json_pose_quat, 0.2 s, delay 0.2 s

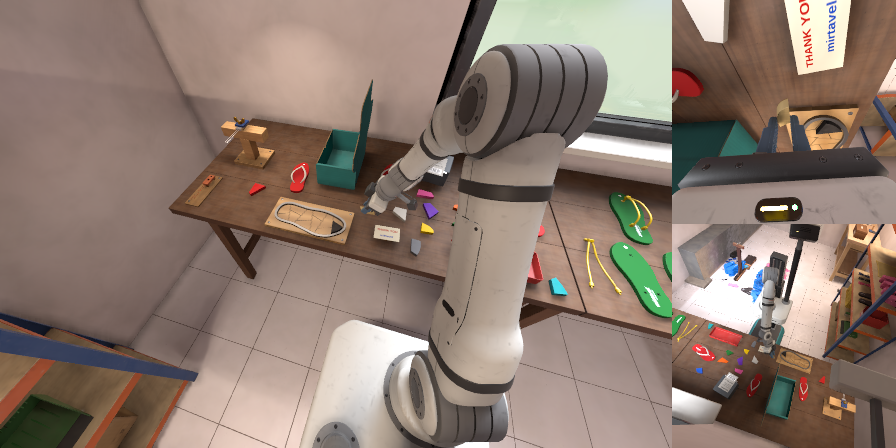R 532 224 74, 17 40 -90, -99 10 -14, 18. Base. Camera -5 171 685, 58 17 -80, 28 -96 0
{"arm": {"position": [0.532, 0.224, 0.074], "rotation": [0.204, -0.664, 0.713, 0.094], "gripper": 0.018}, "base": [0.000, 0.000, 0.000]}

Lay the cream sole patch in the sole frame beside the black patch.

{"arm": {"position": [0.492, 0.291, 0.067], "rotation": [0.252, -0.541, 0.788, 0.151], "gripper": 0.016}}
